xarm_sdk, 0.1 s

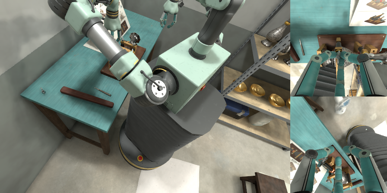R 385 -338 1030, 0 0 -100, -76 65 0, 28, tips 0 -22 147, 19 11 147, -19 11 147. L 480 29 983, 0 0 -100, 80 -60 0, 10, tips 0 14 145, 11 -8 146, -12 1 147. Base. Camera -83 478 1522, 27 -50 -83, -71 -68 18
right.set_servo_cartesian([385.3, -337.8, 1030.5, -179.8, 0.1, -130.2])
right.set_gripper_position(166)
right.move_thumb(0.0, -21.7, 146.8)
right.move_index(19.0, 11.0, 146.6)
right.move_middle(-19.2, 10.5, 146.8)
left.set_servo_cartesian([480.3, 29.3, 983.2, -180.0, 0.0, 53.4])
left.set_gripper_position(61)
left.move_thumb(0.0, 13.6, 144.8)
left.move_index(10.8, -8.2, 146.3)
left.move_middle(-12.1, 1.1, 146.9)
base.move(0.0, 0.0, 0.0)

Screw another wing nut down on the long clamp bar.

right.set_servo_cartesian([385.5, -337.8, 1030.3, -179.7, 0.0, -130.3])
right.move_thumb(0.0, -21.4, 146.1)
right.move_index(18.2, 10.3, 146.4)
right.move_middle(-18.8, 11.0, 146.8)
left.set_servo_cartesian([481.0, 29.8, 983.0, -179.9, 0.1, 16.9])
left.set_gripper_position(0)
left.move_thumb(0.0, 3.7, 139.5)
left.move_index(-6.2, 4.8, 134.3)
left.move_middle(11.9, 3.1, 134.9)
